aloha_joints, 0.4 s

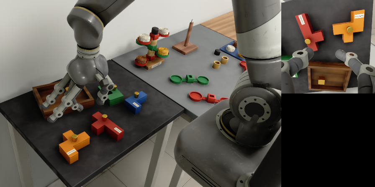R joints -17 19 13 120 -19 49 -56, 455 211 137, 0 -1 -100, 21 98 -1, 46, tips 0 -44 176, 30 121 160, 0 26 178, -30 121 160. Torso joints 742. Camera -71 608 706, 50 -61 -61, -70 -70 13
[-0.290, 0.329, 0.230, 2.098, -0.340, 0.854, -0.985, 0.30, 0.000, -0.044, 0.176, 0.030, 0.121, 0.160, 0.000, 0.026, 0.178, -0.030, 0.121, 0.160, 0.742]

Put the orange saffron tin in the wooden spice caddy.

[-0.439, 0.406, 0.241, 2.087, -0.354, 0.769, -0.736, 0.17, 0.000, -0.027, 0.175, 0.030, 0.125, 0.157, 0.000, 0.018, 0.176, -0.030, 0.125, 0.157, 0.742]
